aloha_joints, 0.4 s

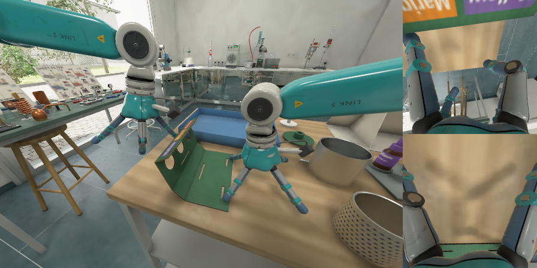R joints 72 20 -86 79 -107 82 124, 433 -71 0, -1 -17 -99, -67 73 -12, 126, tips 0 -105 99, 104 0 100, 0 105 99, -105 0 99. L joints 69 52 -76 104 -97 91 -77, 412 239 94, -12 15 -98, -80 -60 1, 66, tips 0 40 120, 95 0 110, 0 -40 120, -95 0 109. Torso joints 519. Base. Head 13 30. Camera 163 20 288, 84 20 -50, 23 -97 0
[1.209, 0.909, -1.322, 1.817, -1.687, 1.588, -1.350, 0.53, 0.000, 0.040, 0.120, 0.095, 0.000, 0.110, 0.000, -0.040, 0.120, -0.095, 0.000, 0.109, 1.255, 0.344, -1.501, 1.380, -1.861, 1.438, 2.164, 1.00, 0.000, -0.105, 0.099, 0.104, 0.000, 0.100, 0.000, 0.105, 0.099, -0.105, 0.000, 0.099, 0.519, 0.000, 0.000, 0.000, 0.230, 0.525]

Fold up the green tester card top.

[1.233, 0.856, -1.316, 1.811, -1.672, 1.610, -1.293, 0.53, 0.000, 0.039, 0.119, 0.097, 0.000, 0.108, 0.000, -0.040, 0.120, -0.097, 0.000, 0.107, 1.249, 0.307, -1.523, 1.326, -1.864, 1.451, 2.156, 1.00, 0.000, -0.105, 0.099, 0.105, 0.000, 0.099, 0.000, 0.106, 0.098, -0.107, 0.000, 0.096, 0.519, 0.000, 0.000, 0.000, 0.230, 0.525]
